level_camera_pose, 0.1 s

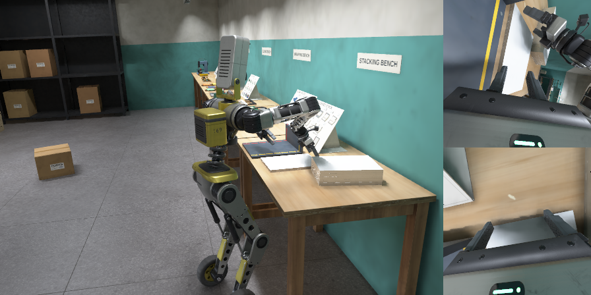R 508 654 1893, 50 86 8, 15 0 -99, 106. L 289 599 2006, 55 50 -67, 9 -83 -55, 41. Base. Camera 700, -1 30 95, 100 4 0
R627664723550586508515500401106 L572650752555550433509417445041 B500500500

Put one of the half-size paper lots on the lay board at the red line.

R619657725550587507515499401106
